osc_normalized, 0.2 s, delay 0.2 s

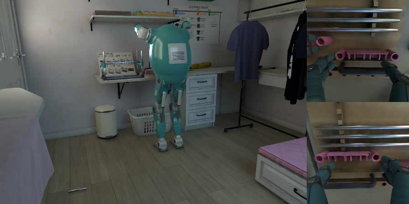R 403 -176 843, 2 1 -100, -5 100 1, 111, tips 0 -65 146, 12 63 147, -12 63 147. L 443 -14 846, 0 -1 -100, 3 100 -1, 112, tips 0 65 145, 12 -64 147, -12 -64 147. Base. Camera -2021 877 1067, 92 -32 -24, -34 -94 -2

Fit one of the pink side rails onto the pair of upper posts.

[-0.008, 0.033, -0.095, -0.020, -0.001, 0.000, -0.76, 0.000, 0.000, 0.000, 0.000, 0.000, 0.000, 0.000, 0.000, 0.000, 0.002, -0.036, -0.106, 0.002, -0.019, -0.013, -0.78, 0.000, 0.000, 0.000, 0.000, 0.000, 0.000, 0.000, 0.000, 0.000, 0.000, 0.000, 0.000]
